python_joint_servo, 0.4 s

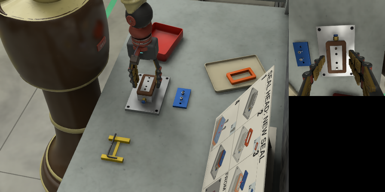R joints 12 8 63 96 1 12 -113, 416 -81 916, 1 0 -100, -98 -18 -1, 66. Torso joints 403. Camera 929 -1018 1945, -34 61 -72, 91 42 -8
arm.servo_j([0.210, 0.142, 1.101, 1.676, 0.012, 0.210, -1.969])
arm.gripper.move(0.066)
torso.move(0.403)

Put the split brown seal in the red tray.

arm.gripper.move(0.045)
